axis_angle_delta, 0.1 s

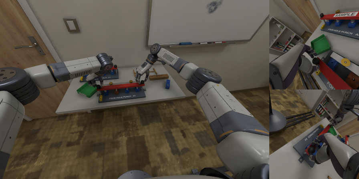R 650 -154 95, 0 0 -100, -29 96 -1, 35, tips 16 21 124, 24 72 125, 7 72 125, -10 40 61, -22 40 55. L 650 161 96, 1 0 -100, -39 -92 0, 35, tips 15 -22 124, 24 -72 125, 6 -72 125, -10 -41 61, -22 -39 56. Base. Head -9 44. Camera 133 -13 517, 71 -12 -69, -16 -99 0

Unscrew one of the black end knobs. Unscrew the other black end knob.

right position: -0.1 -0.2 0.1; rotation: 0.00 0.00 -1.00 26.5; gripper: 3.5; thumb: 0.0 0.1 0.0; index: 0.0 0.0 0.0; middle: 0.0 0.0 0.0; ring: 0.0 0.0 0.3; little: 0.1 0.0 0.4
left position: -0.1 0.0 0.0; rotation: 0.00 0.02 -1.00 26.5; gripper: 3.5; thumb: 0.0 0.0 0.0; index: 0.0 0.0 0.0; middle: 0.0 0.0 0.0; ring: 0.0 0.2 0.3; little: 0.1 0.0 0.2
base: 0.0 0.0 0.0
